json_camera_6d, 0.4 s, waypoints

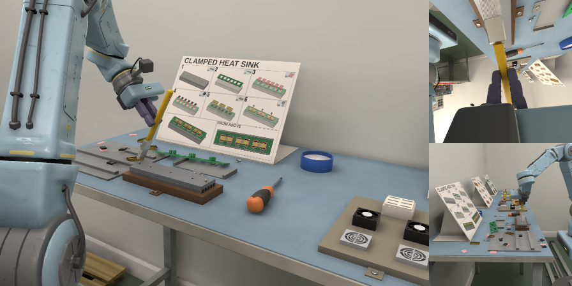R -142 -51 832, 54 83 -13, 55 -23 80, 13. Base. Camera 335, 2 -96 -28
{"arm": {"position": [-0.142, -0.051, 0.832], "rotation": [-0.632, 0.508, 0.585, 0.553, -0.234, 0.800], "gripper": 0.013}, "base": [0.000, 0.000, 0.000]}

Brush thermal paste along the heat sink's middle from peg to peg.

{"arm": {"position": [-0.141, -0.046, 0.834], "rotation": [-0.633, 0.507, 0.586, 0.554, -0.233, 0.800], "gripper": 0.007}, "base": [0.000, 0.000, 0.000]}
